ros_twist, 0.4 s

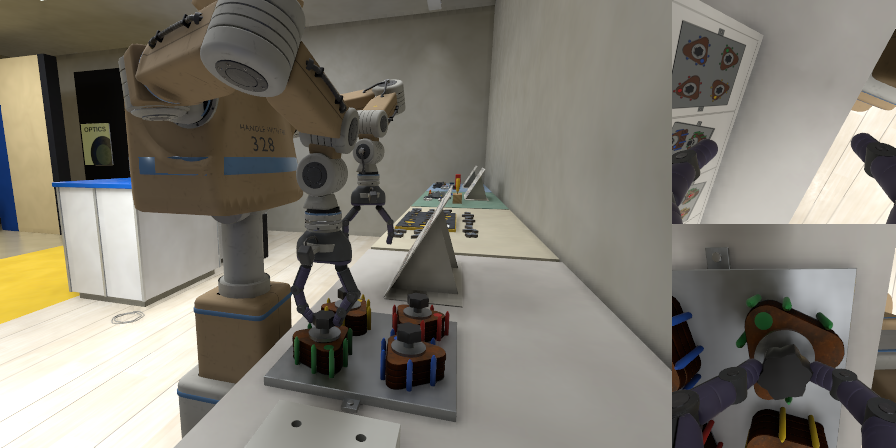R 293 -240 94, 0 0 -100, -100 7 0, 31, tips 0 -24 146, 0 24 146. L 277 184 135, 0 0 -100, -92 -40 0, 102, tips 0 60 146, 0 -59 147. Base. Camera 484 -810 352, -28 94 -17, 96 29 0

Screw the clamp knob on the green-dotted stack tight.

right_twist: {linear: {x: -0.001, y: 0.001, z: 0.000}, angular: {x: 0.00, y: 0.01, z: -2.10}}
right_gripper: {position: 0.017}
right_thumb: {thumb_x: 0.000, thumb_y: 0.000, thumb_z: 0.000}
right_index: {index_x: 0.000, index_y: 0.000, index_z: 0.000}
left_twist: {linear: {x: 0.000, y: 0.000, z: 0.000}, angular: {x: 0.00, y: 0.00, z: 0.00}}
left_gripper: {position: 0.102}
left_thumb: {thumb_x: 0.000, thumb_y: 0.000, thumb_z: 0.000}
left_index: {index_x: 0.000, index_y: 0.000, index_z: 0.000}
cmd_vel: {linear: {x: 0.000, y: 0.000}, angular: {z: 0.000}}
